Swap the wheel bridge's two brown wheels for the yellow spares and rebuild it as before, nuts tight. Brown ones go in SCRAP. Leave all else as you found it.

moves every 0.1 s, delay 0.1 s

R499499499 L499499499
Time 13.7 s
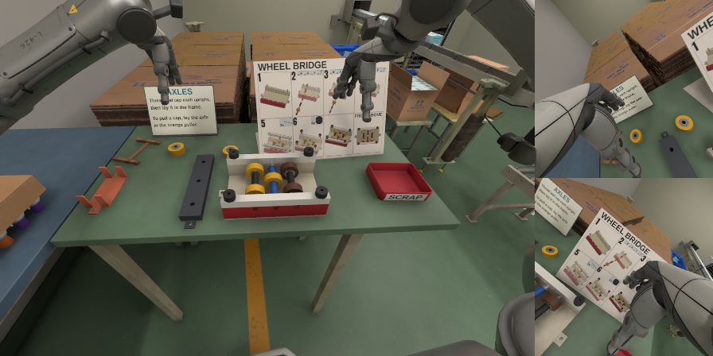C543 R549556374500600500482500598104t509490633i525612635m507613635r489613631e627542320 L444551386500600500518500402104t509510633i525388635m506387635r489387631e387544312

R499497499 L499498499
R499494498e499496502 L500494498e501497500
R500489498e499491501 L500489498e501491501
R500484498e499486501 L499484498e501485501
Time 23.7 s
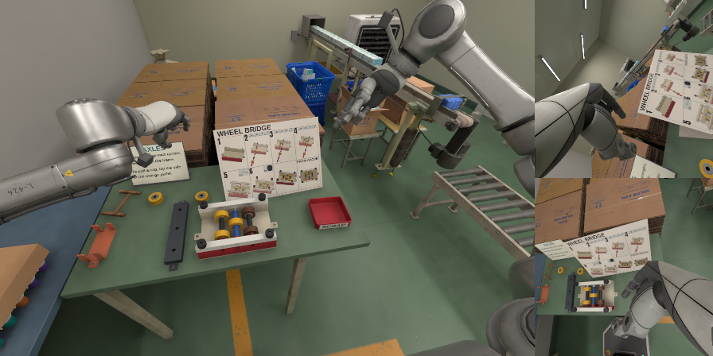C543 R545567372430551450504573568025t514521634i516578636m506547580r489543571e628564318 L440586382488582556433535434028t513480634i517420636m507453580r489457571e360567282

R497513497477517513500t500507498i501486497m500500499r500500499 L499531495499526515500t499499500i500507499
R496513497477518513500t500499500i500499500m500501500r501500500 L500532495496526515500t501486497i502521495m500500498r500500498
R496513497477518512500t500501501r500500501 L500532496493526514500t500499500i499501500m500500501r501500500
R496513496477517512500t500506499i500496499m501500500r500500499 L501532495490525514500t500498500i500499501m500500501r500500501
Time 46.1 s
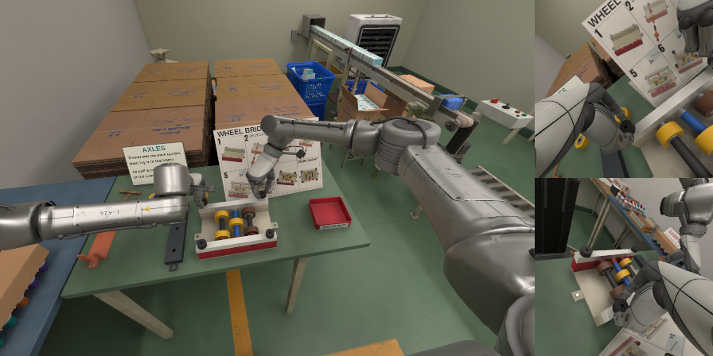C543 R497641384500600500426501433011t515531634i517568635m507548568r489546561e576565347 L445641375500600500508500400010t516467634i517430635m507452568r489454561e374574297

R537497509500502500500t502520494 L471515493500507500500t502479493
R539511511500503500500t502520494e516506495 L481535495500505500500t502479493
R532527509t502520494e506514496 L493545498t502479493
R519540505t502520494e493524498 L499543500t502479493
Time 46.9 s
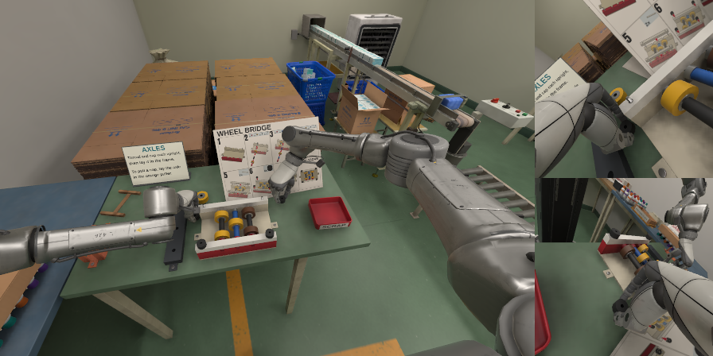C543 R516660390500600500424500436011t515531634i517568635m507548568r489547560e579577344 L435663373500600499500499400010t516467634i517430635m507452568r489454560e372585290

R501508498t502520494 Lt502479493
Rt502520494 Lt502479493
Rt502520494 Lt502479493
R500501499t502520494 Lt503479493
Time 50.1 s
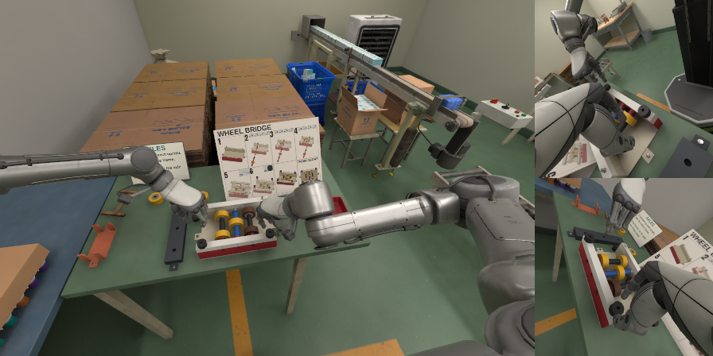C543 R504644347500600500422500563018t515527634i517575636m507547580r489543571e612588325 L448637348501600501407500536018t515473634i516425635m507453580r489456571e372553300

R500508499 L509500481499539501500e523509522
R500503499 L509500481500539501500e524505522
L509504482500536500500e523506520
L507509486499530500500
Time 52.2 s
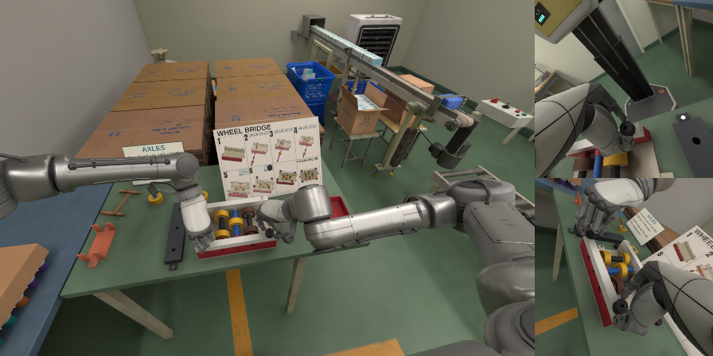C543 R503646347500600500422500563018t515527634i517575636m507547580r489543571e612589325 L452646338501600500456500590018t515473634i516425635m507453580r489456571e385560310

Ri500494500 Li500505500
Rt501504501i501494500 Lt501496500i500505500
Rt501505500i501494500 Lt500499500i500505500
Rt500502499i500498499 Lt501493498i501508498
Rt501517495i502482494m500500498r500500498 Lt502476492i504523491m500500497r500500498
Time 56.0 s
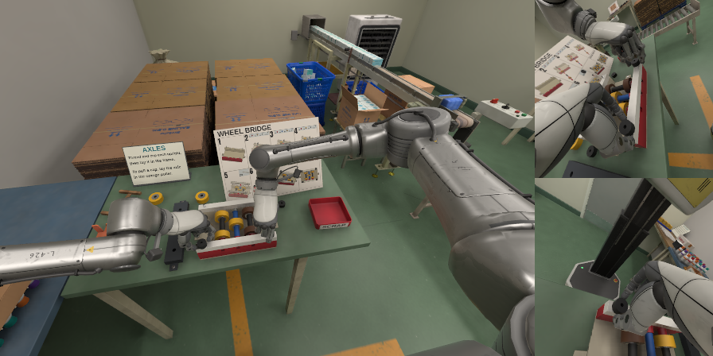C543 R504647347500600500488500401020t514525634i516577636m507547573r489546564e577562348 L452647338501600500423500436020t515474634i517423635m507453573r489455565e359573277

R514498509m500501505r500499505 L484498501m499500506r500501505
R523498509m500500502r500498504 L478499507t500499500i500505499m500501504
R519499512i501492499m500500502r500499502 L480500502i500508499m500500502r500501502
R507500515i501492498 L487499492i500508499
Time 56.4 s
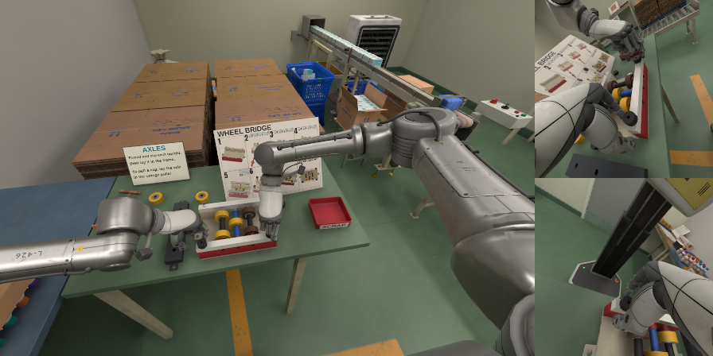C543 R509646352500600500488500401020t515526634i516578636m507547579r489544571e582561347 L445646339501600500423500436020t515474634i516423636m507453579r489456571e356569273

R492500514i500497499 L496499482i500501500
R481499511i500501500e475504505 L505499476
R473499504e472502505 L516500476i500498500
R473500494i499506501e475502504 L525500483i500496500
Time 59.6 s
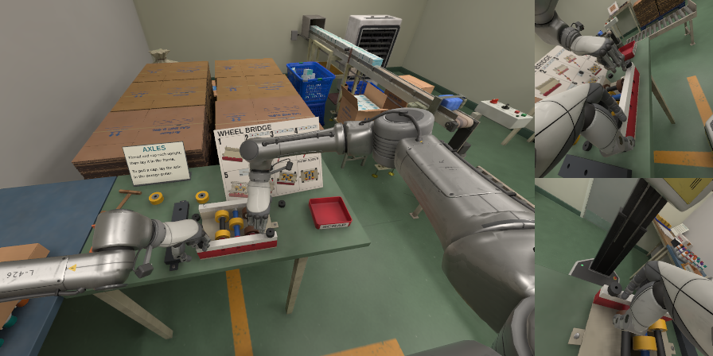C543 R499646353501600500488500401019t515527634i516576635m507547580r489543571e574562348 L452646331501600500423500436018t515473634i516425636m507453580r489457571e358574274

R514499485e513496498 L500498519i499499500
R507500489i501496500 L502499512
Ri501497500 L502499505i499503499
R500499497i500499500 L501499501
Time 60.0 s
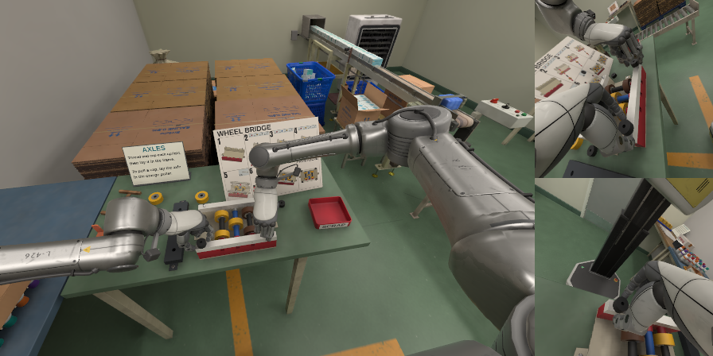C543 R503646347500600500488500401018t515527634i516575636m507547580r489543571e578561348 L452646338501600499423500436019t515473634i516424636m507453580r489457571e359573278

L501499499i500501500
hold
hold
hold
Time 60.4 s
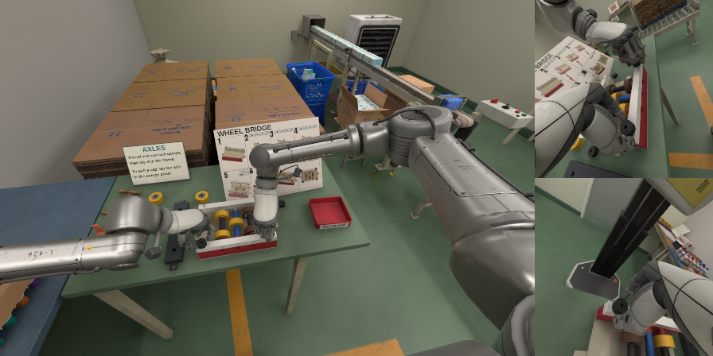C543 R504646347500600500488500401018t515527634i516575636m507547580r489543571e578561348 L452645338501600500423500436018t515473634i516425636m507453580r489457571e359573278

R501500499 L502500499
hold
hold
R501499500
R501499504 L498499495
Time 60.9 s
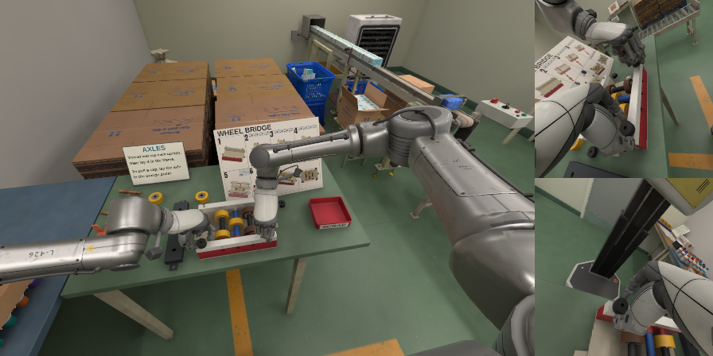C543 R504646347500600500488500401018t515527634i516575636m507547580r489543571e578561348 L453646338501600500423500436018t515473634i516425636m507453580r489457571e360574278

R502498508 L493499493
R513498508 L485499501
R523499509 L478499508
R519500512i501493499 L479499503i500507499
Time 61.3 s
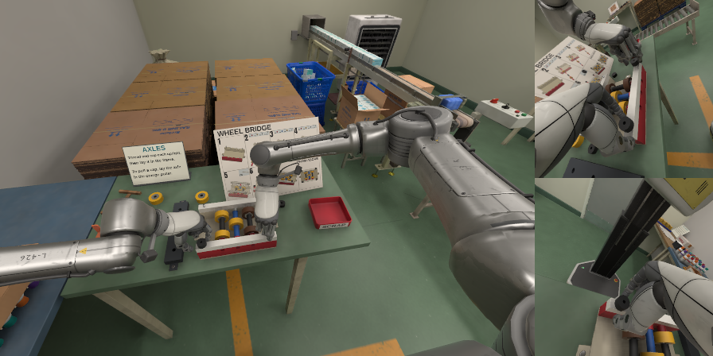C543 R507645350500600500488500401021t515527634i515581636m507547580r489543571e581561347 L448645338501600500423501436021t515473634i516420636m507453580r489457571e357570275

R508500515i501493499 L485499493
R493499515i500498499e486501503 L495499482i500501500
R482499512i500501500e476501505 L505499476
R475499504e472504505 L516499476500500500500
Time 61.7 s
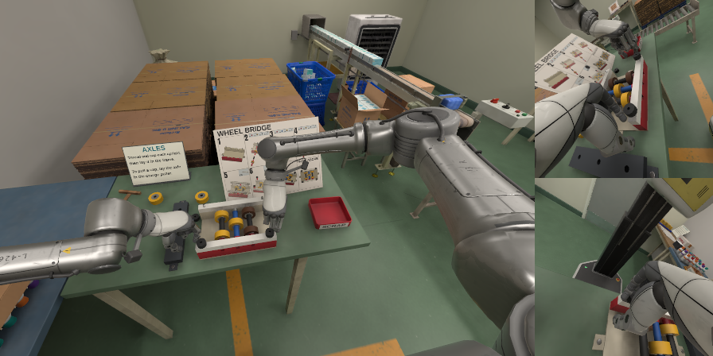C543 R508646357500600500488500401017t515526634i517572635m507547580r489543571e577561348 L443645334500600500424500436017t515474634i516427635m507453580r489457571e354569268

R473499495e474504504 L525500481i500496501
R482500487i499507501 L524501494i500494501
R496500484i499504501 L518500506
R510499484i499500500 L508498517i500499500
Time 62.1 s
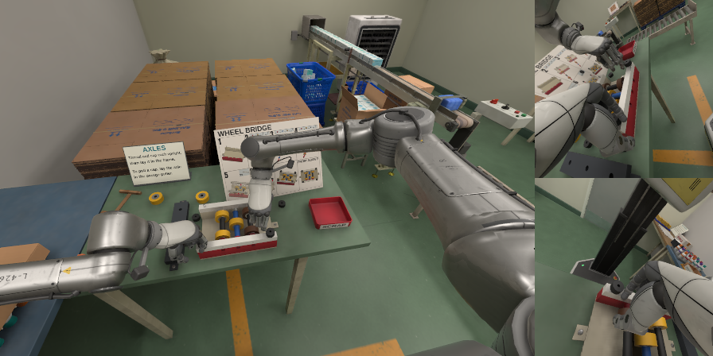C543 R499645355501600500488500401019t515527634i516576635m507547580r489543571e572562349 L451646329501600500423500436018t515473634i517425636m507453580r489457571e357575272

R520499485i500499500 L497499522e505490515
R527500492 L486499521i499500500
R529500500i502494499 L479499517
R514500497i502491499 L492500511i499508498
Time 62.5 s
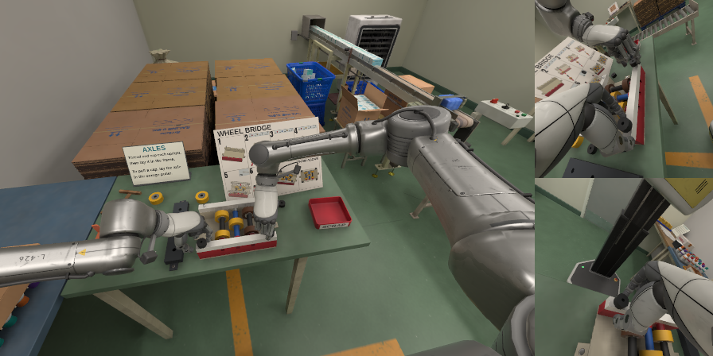C543 R507645350500600500488500401021t515527634i516580636m507547580r489543571e581561347 L448645338501600500423500436021t515473634i516420636m507453580r489457571e357570276

R496499489 L510500505i500506499
R487499489i499500500e488499503 L517499497i500501500
R486499495 L515498491
R491499498 L509499493
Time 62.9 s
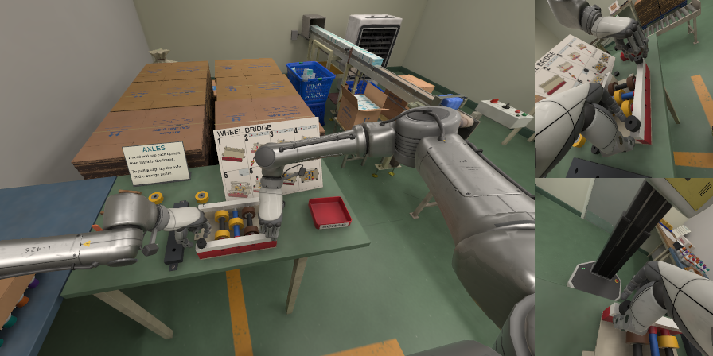C543 R505646347501600500488500401018t515526634i516574635m507547580r489543571e578560348 L451645339500600500423500436018t515474634i516425635m507453580r489457571e359573278

L503500497
R500499499
L501499499
Rt500501500i500499500 Lt500499500i500502500
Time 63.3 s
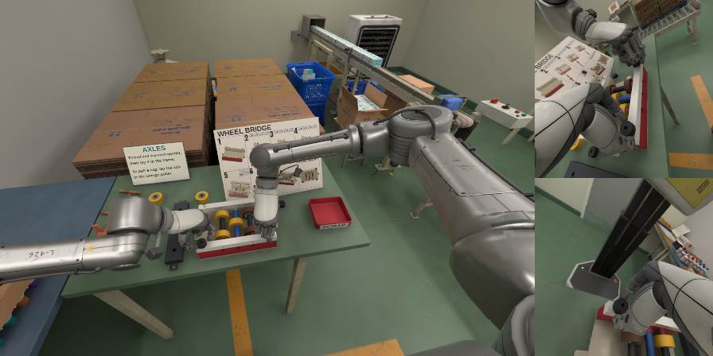C543 R504646347501600500488500401018t515527634i516574635m507547580r489543571e578561348 L453646338500600500423500436018t515474634i516425636m507453580r489457571e360574278

Rt500504500i500496500 Lt501495500i500505500
Li500505500
Rt500504500i500496500 Lt501496500i500506500
Rt500504500i500495500 Lt500499500i500502500
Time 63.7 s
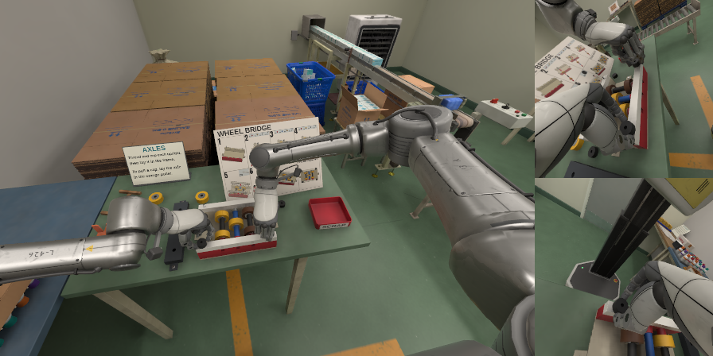C543 R504646347501600500488500401013t515530634i516572635m507547580r489543571e578561348 L453645338501600500423500436013t515470634i516429636m507453580r489457571e360573278

Rt500503499i501496499 Lt500492498i501509497m500500499r500500498
Rt501511497i502489497m500500497r500500498 Lt501483495i502517494m500500496r500500497
Rt501518494i503482494r500500497 Lt502478493i503521493r500500497
R501499499t502520494i503480493m500500496r500500497 Lt502479493m500500497r500500497
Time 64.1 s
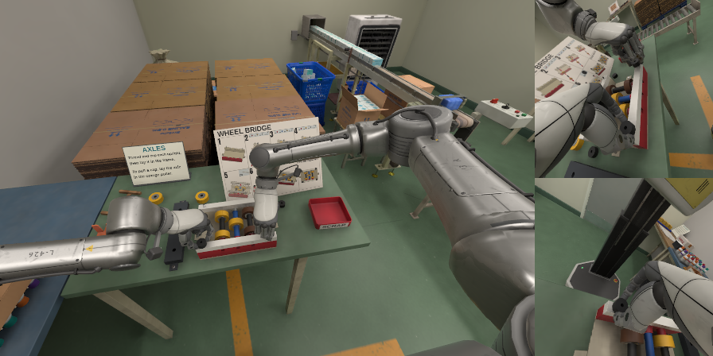C543 R504646347500600500488500401011t515531634i517570635m507547578r489544570e578561348 L453645338501600500423500436011t515469634i516431635m507453577r489457569e360573278

R501497499t502520494i503479493m500500497r500500497 L501497499t502479493m500500497r500500497
R501495499t501519494m500500497r500500497 L501495499t502480494i504521493m500500497r500500497
R501496499t501520494m500500497r500500497 L501495499t502480494m500500497r500500497
R501498499t501520494i503480493m500500497r500501497 Lt501480494m500500497r500499497
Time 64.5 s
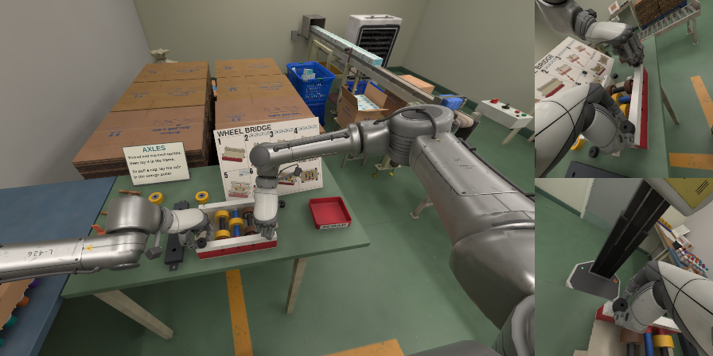C543 R504645347500600500488500401010t516532634i516569635m507547574r489544566e578560348 L453644338501600500423500436011t515468634i517431635m507453574r489457565e360573278

Rt501520494m500500497r500501497 Lt501480494m500500497r500499497
Rt502520494m500500497r500501497 Lt501480494m500500497
R501498499t501520494m500500497 L501498499t502480494m500500497r500499498
R501491499t501520494m500501497r500501498 L501491499t502480494m500499498
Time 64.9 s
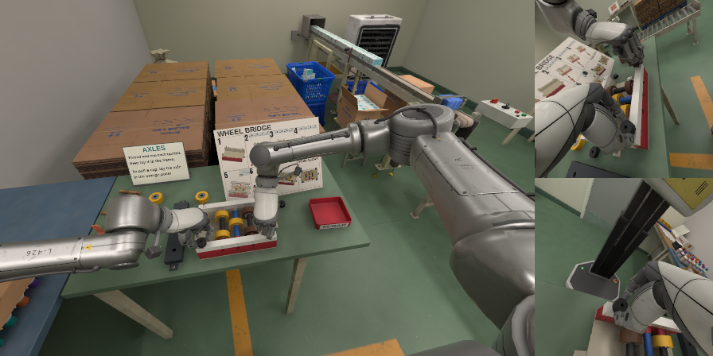C543 R504644347501600500488500401010t515532634i516569635m507547570r489545562e578560348 L453644338501600500423500436011t515468634i518431635m507452570r489456562e360572278

R504484499t501520494 L498483498500501500500t502480494m500499498r500499499
R518485498500502500500t501520494m499501499r500502499 L483484494500504500500t502480494r499498499
R534491498500503500500t501520494e531492492 L466491489500508500500t502480494
R541505498500503500500t501520494e533496490 L457495486500510500500t502480494
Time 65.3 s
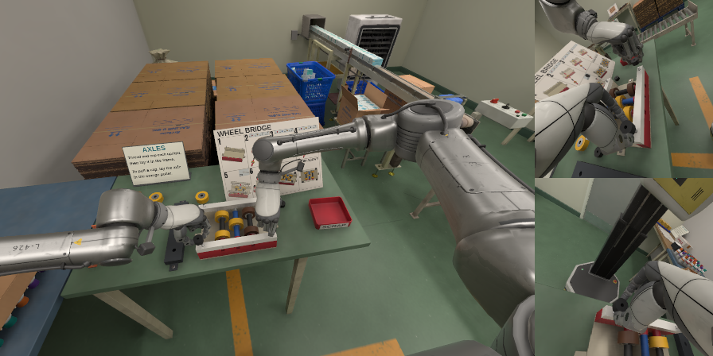C543 R509639347500600500486500401011t515532634i516569635m507548568r489546560e587556346 L447639336501600500421500439011t515468634i518431635m507451567r489454560e355562273

R538519498500503500500t501520494 L453498485500511500500t502480494
R525534499t501520494 L451501485499511500500t502480494
R511543500t501520494 L451504486499511501500t502480494
R503541500t501520494e492525500 L452510487499511501500t502480494
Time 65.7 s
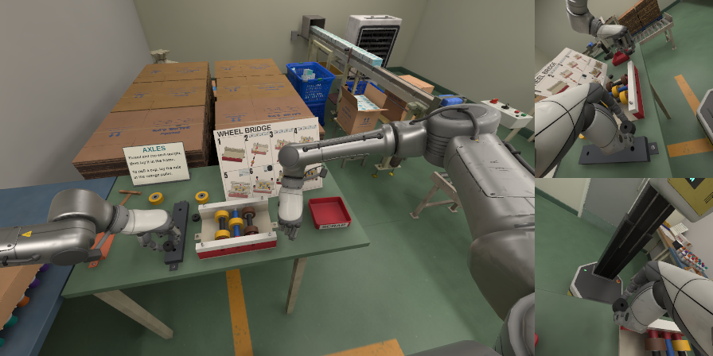C543 R522650347500600500483500401011t515532634i516569635m507548568r489547560e593563343 L426639331501600500412501453011t515468634i518431635m507451567r488453560e350546262

R501533499t501520494e490520501 L456518487499511500500t502480494
R501521499t501520494 L470530490500508500500t502480494
R501512499t501520494 L484540493499504501500t502480494
R501505499t501520494 L494540497499502501500t502480494e503524514
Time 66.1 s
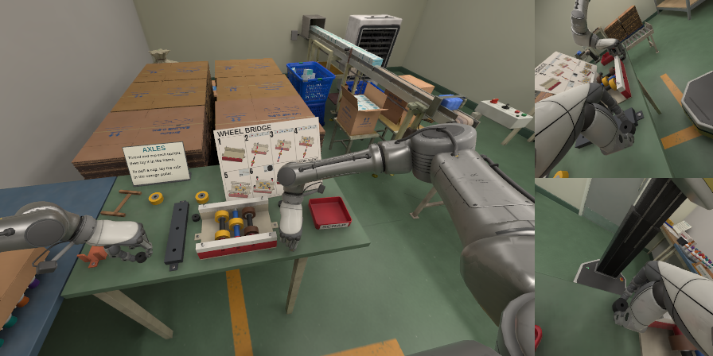C543 R522663347500600500483500401011t515532634i516569635m507548568r489547560e591569343 L411649326501600501406501465011t515468634i518431635m507451567r488453560e350548260

Rt501520494 L499534499t503480494e504520515
Rt501520494 L501524499t503480494
Rt501520494 L501513498
Rt501520494 L501505498
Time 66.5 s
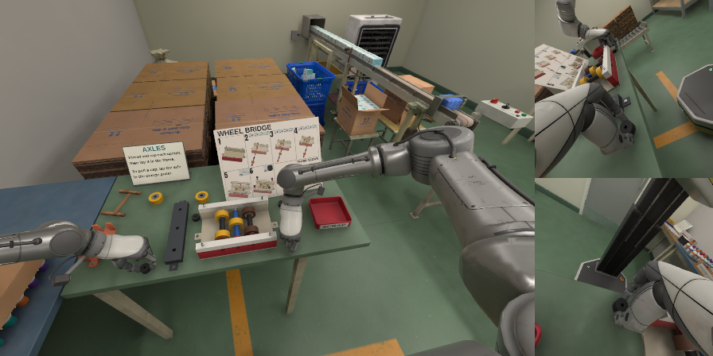C543 R522664347500600500483500401011t516532634i516569635m507548568r489547560e591569343 L410663326501600500406501466011t515468634i518431635m507451567r488453560e351554264

Rt501520494
Rt501520493
Rt501520493
Rt501515496i503485496 Lt502485496i501516495
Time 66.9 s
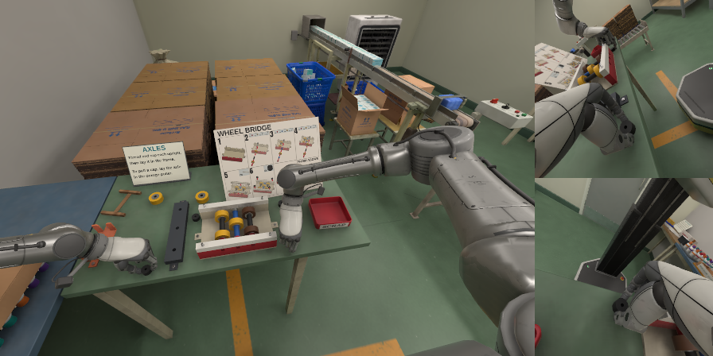C543 R522664347500600500483500401011t516532634i516569635m507548568r489547560e591569343 L409663326501600500406500466011t515468634i518431635m507451567r488453560e351555264

R501500499t500505499i501495499 L501500500t501495499i500505499
Rt500499500i499500500 Lt500501500i501500500
R501501500i499500500 L501500499i501499500
Rt500499500i500501500
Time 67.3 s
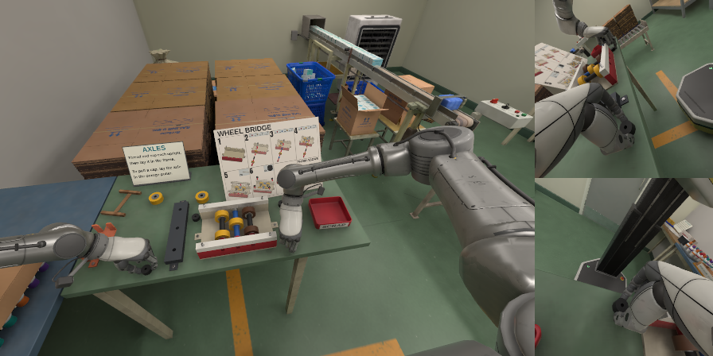C543 R522664347500600500483500401013t515530634i516571635m507548568r489547560e591569343 L409663326501600500406500466014t515470634i518429636m507451567r488453560e351555264

Lt500501500i500499500
R501497499t499497500i500502500 L501498499t500503500i500497500
R501483499 L501485499i500497500
R501467499500501500500m500500501 L501469500m500500501r500501501
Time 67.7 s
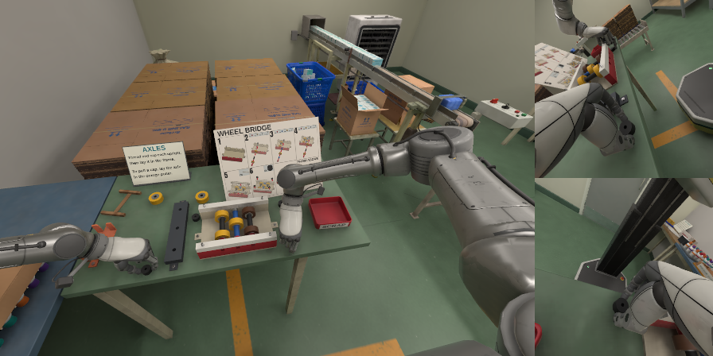C543 R522663347500600500483500401016t515528634i516572635m507548568r489547560e592568343 L410663326501600500406500466017t515472634i518427636m507451567r488453560e351553263

R504454499500505500500i500501500m500499506r500498505e512471499 L501456499i499499500m500501506r500502505
R510451501500509500500i500501500e520466495 L503451499500499500500r501503507
R519456504500518500500i500501500m500499508r500499506 L509451504500498500500m500500506r501502507
R528467507499526500500r500499506 L516456510499496500500m500500506r500501506
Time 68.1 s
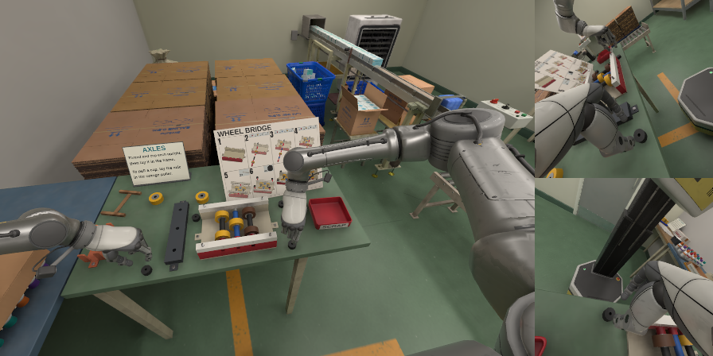C543 R525644348500600501473501404018t515527634i516574636m507547573r489545565e602554340 L410644326500600500406501465018t515473634i517426636m507453573r489456566e350543257

R532478509499530501500m500500505 L528467519499492500500i499500500m500500502r500500504e506488516
R533487509500531501500r500499503 L537480525500489500500m500500502
R533493508500531500500r500499502e536486472 L541491528500488500500m500500502r500500501
R532494507500531500500m500501501e532487472 L541498528500488500500
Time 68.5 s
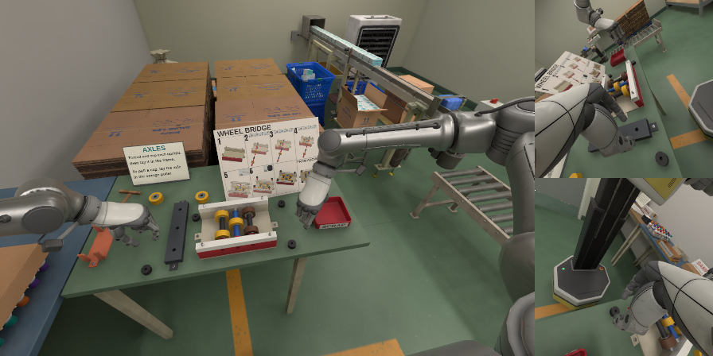C543 R538635352500600501433501425018t515527634i516575636m507546579r489544570e619547328 L422632335500600499412500453018t515473634i516425636m507453577r489456571e352540266

R531495508500532500500e530486470 L542500528501487500500m500500502
R531495507500531501500 L542500528501487499500m500500502
R531494507500531501500m500500501 L542500528501487499500
R531495507500531500500 L540500527502488500500
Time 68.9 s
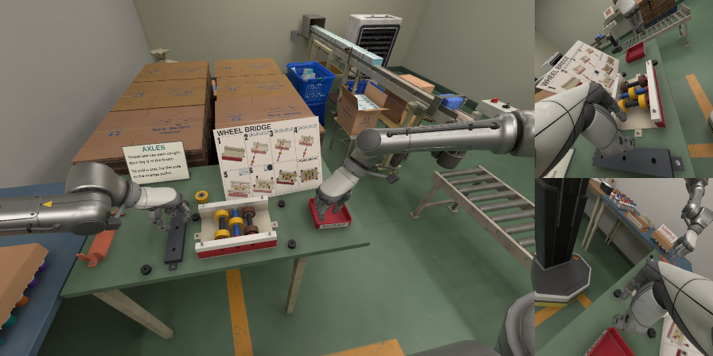C543 R552632355500600500406500465018t515527634i516575636m507547580r489543571e633540313 L440631348500600499422499438018t515473634i516425636m507453579r489456571e359551281

R531495508500531500500 L532500521502490500500
R531494508501531500500 L522500514501493499500
R530494507501530500500e513487475 L511500507
R527495506501528500500e510487478 L503500501501499500500
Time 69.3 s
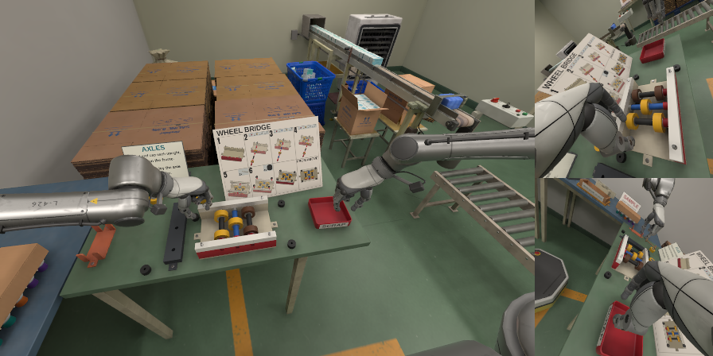C543 R565631359500600500401500512018t515527634i516575636m507547580r489543571e640535300 L452631357501600499431500428018t515473634i516425636m507453580r489456571e364558290

R520496504501522500500
R513497502500515500500
R507498501
hold
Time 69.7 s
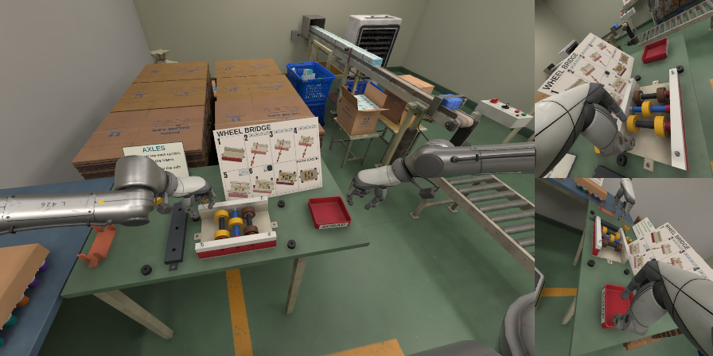C543 R574630361500600500408500540018t515527634i516575636m507547580r489543571e643533294 L453632357500600500431500428018t515473634i516425636m507453580r489456571e364560290

hold
hold
hold
hold
L498499498
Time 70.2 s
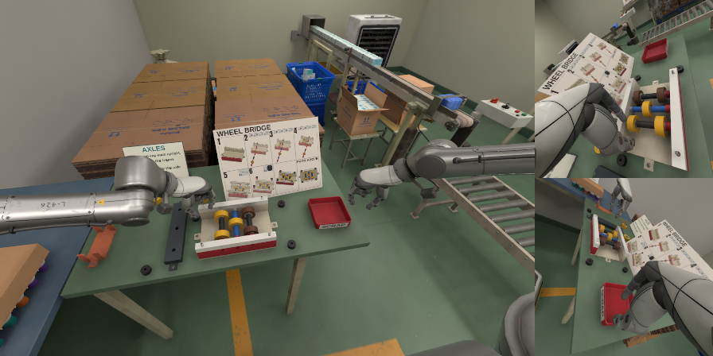C543 R574630361500600500408500540018t515527634i516575636m507547580r489543571e643532294 L453632357500600500431500428018t515473634i516425636m507453580r489456571e364560290

R498499498500501500500
hold
hold
hold
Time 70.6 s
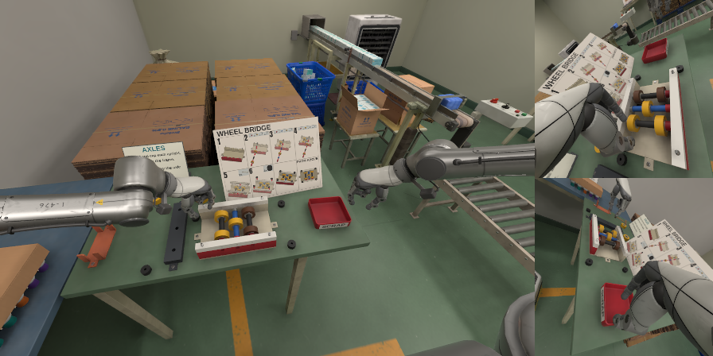C543 R574630361500600500409500541018t515527634i516575636m507547580r489543571e643532294 L452632357500600500431500428018t515473634i516425636m507453580r489456571e364559290

B502503501
B509514506
B517528512
R493498501 L493502501 B523537516
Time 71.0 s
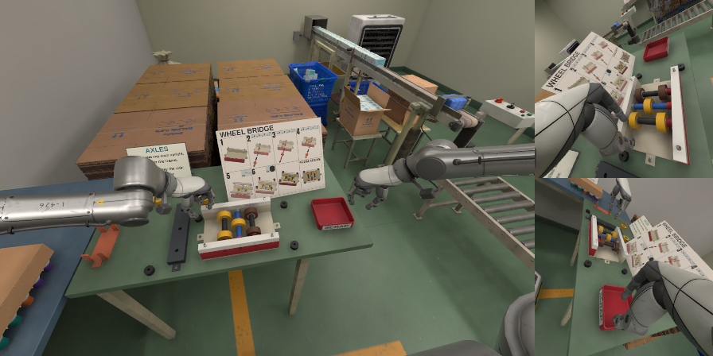C543 R572630362499600500409499541018t515527634i516575636m507547580r489543571e639533295 L451631357499600500431500428018t515473634i516425636m507453580r489456571e360559290

B524538517
B520532515
R505499497501500500500 B512520509
hold
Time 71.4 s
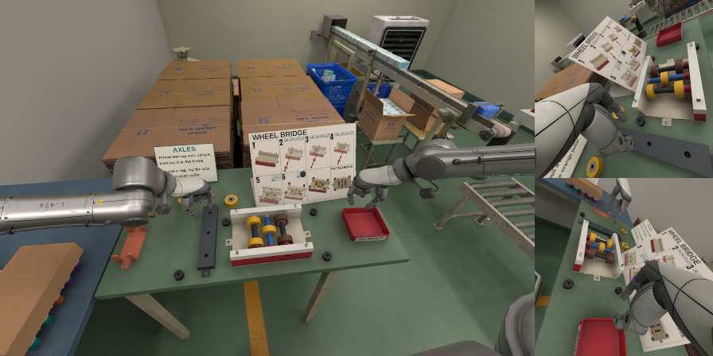C543 R575629360501600500409501540018t515527634i516575636m507547580r489543571e646532292 L454632356501600500431501428018t515473634i516425636m507453580r489456571e367559288

R509500495
hold
R498500501
hold
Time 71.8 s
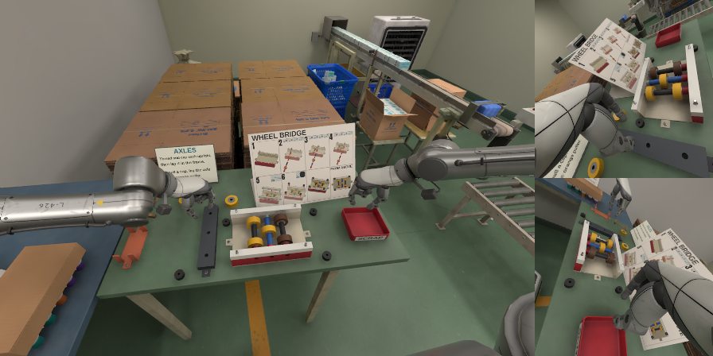C543 R573630362499600500409499540018t515527634i516575636m507547580r489543571e641532294 L452631357500600500431500428018t515473634i516425636m507453580r489456571e362560290

hold
hold
hold
hold
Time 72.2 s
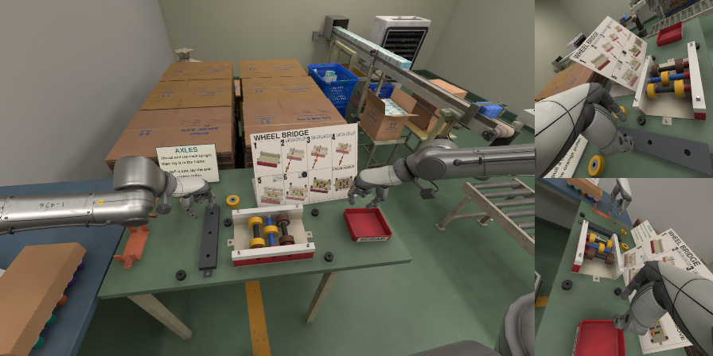C543 R574629361500600500409500540018t515527634i516575636m507547580r489543571e643532293 L453632357500600500431500428018t515473634i516425636m507453580r489456571e364559289

hold
Lt500501500i500499500m500500501
Lt499508502i501490502m499499509
Lt496520502i501478502m498490532
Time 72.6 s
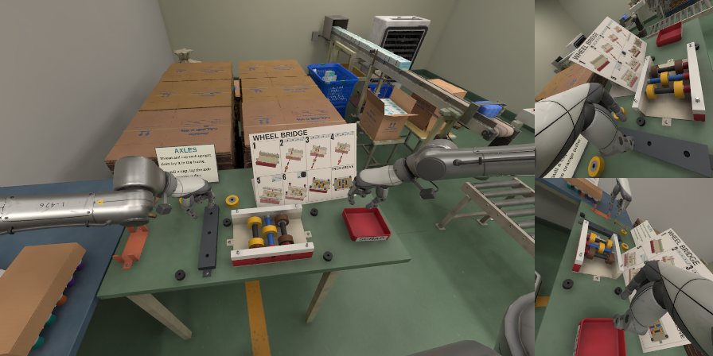C543 R574630361500600500409500540018t515527634i516575636m507547580r489543571e643532294 L452632357500600500431500428022t514476635i516422636m507453583r489456571e364559289

Lt495530500i505471500m497461550
Lt496528497i508475497m499440541
Li507485497m502454520
Li504494498m503473503
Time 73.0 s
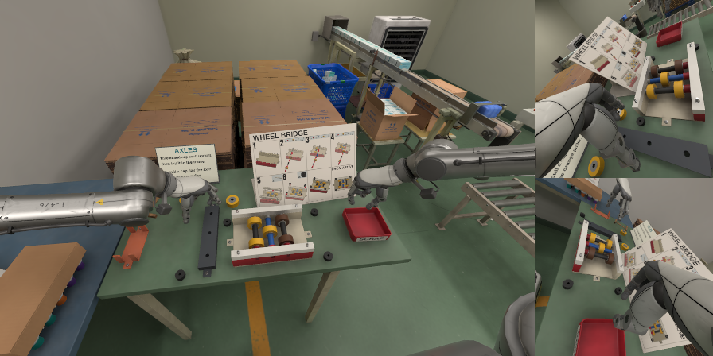C543 R574630361500600500409500540018t515527634i516575636m507547580r489543571e643532294 L452632357500600500431500428097t509508634i524391636m505399635r489456571e364559290

Li502496499m502488500
hold
L505500496500497500500t501494501i501500500m500506500
L517502491500492500500t501491501i500505500m500512500
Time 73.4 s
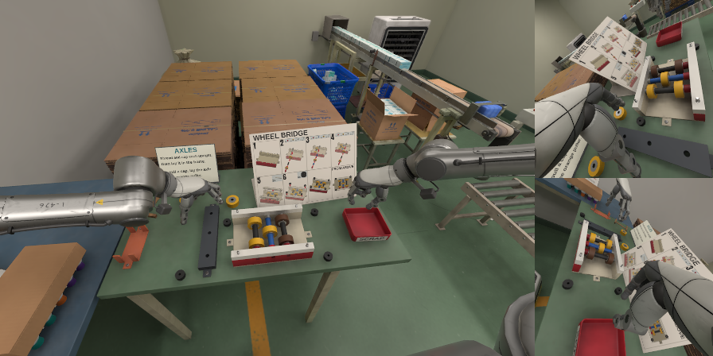C543 R574630361500600500409500540018t515527634i516575636m507547580r489543571e643532294 L453632356500600500432500426103t509509633i526389635m507390635r489456571e364560290

L530504487500487500500t502489501i500509500m500512500
L539505483500482500500t502490500i500507499m500509500
L546506480500478500500t502490500i500505498m500509500
L548506479501477500500t502490500i500505499m500510500
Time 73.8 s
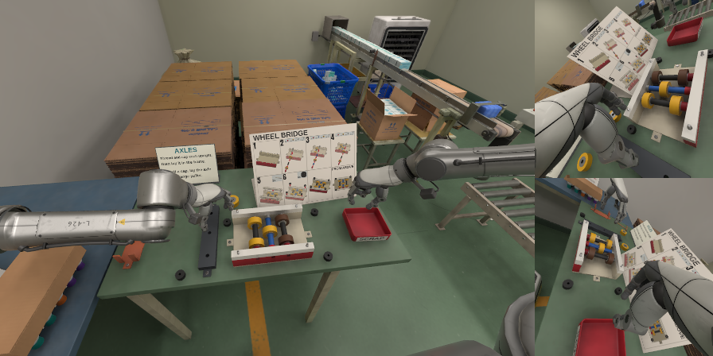C543 R574630361500600500409500540018t515527634i516575636m507547580r489543571e643532294 L469634350500600499454499411076t511495634i526400635m507404635r489456571e373576297

L548505479501478500500t502490500i500507500m500511500e550537530
L548506479500478501500t502490500i500509500m500511500e558533531
L548506479500478501500t502490500i500510500m500511500e565533528
L548507479500478501500t501491500i500511500m500505500e570533522
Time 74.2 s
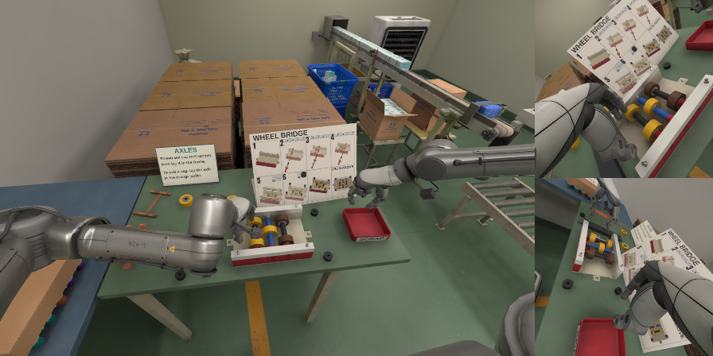C543 R574630361500600500409500540018t515527634i516575636m507547580r489543571e642532294 L490637341501600500486500401051t513482634i525410635m507419635r489456571e397592309

L544511480500480501500t501492500i500511500m500505500e566530514
L535520483500484501500t500498500i500511500e553527505
L521524489500490500500t500498500i500505500m500503500
L508521495501495500500t500500499i500500499
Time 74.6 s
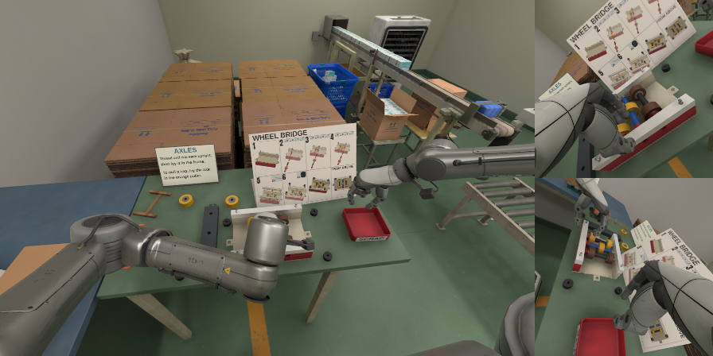C543 R573630361500600500409500540018t515527634i516575636m507547580r489543571e642532294 L505645335500600500510500401036t514476634i525423635m507424635r489456571e419604312

L501516498t500492499i500502500m500504499r500500499
L499512499t500499500i500502500m500501500r500500501
L499508499t500495499i500503500m500503499r500500499
Lt500503500i500501500m500498500r500500501
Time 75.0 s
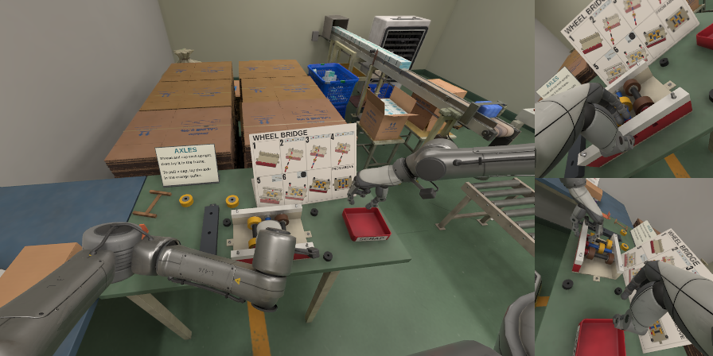C543 R573630361500600500409500540018t515527634i516575636m507547580r489543571e642532294 L506650335500600500512500401030t515472634i525425635m507426635r489456571e420607310

hold
Lt499503501
hold
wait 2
L499500499
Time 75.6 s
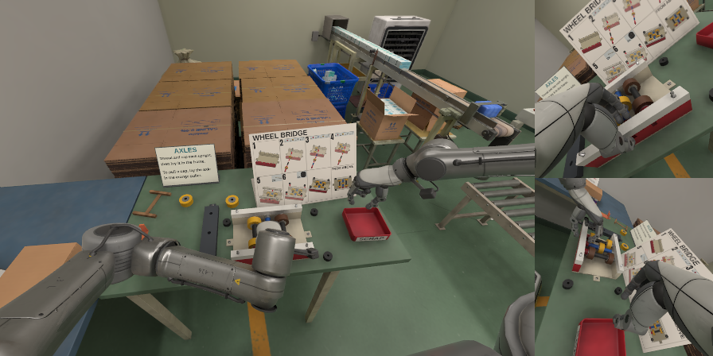C543 R573630361500600500409500540018t515527634i516575636m507547580r489543571e642532294 L506651335500600500512500401034t514474634i525425635m507424635r489456572e420607310

L498499499
L498499499
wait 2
Lt501497500i500502500m500502500
Lt501495500i500504500m500504500
